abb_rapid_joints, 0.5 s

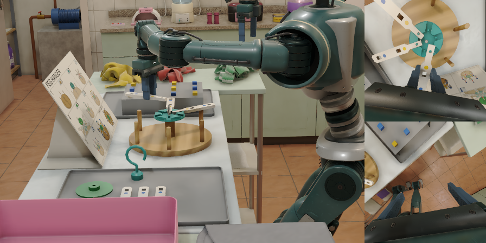R joints -13 127 23 116 -55 80 -145, 364 -313 275, 0 0 -100, 0 -100 0, 110. L joints 93 22 -91 73 -87 92 43, 547 111 155, -1 1 -100, 13 99 1, 25. Torso joints 385. Base. Camera -362 1761 697, 41 -85 -32, -90 -43 -3
T_ROB_R: MoveAbsJ [-13.1,127.3,23.1,116.5,-54.6,79.8,-144.8], vmax, fine, tool0;
T_ROB_R: g_MoveTo 110.0;
T_ROB_L: MoveAbsJ [93.4,22.4,-91.4,73.0,-86.7,91.8,43.2], vmax, fine, tool0;
T_ROB_L: g_MoveTo 25.0;
Set_torso [384.8];
Set_base [0.0,0.0,0.0];

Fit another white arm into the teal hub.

T_ROB_R: MoveAbsJ [-13.1,127.2,23.1,116.4,-54.6,79.8,-144.9], vmax, fine, tool0;
T_ROB_L: MoveAbsJ [90.8,19.5,-92.4,69.3,-88.6,88.8,43.9], vmax, fine, tool0;
T_ROB_L: g_MoveTo 0.0;
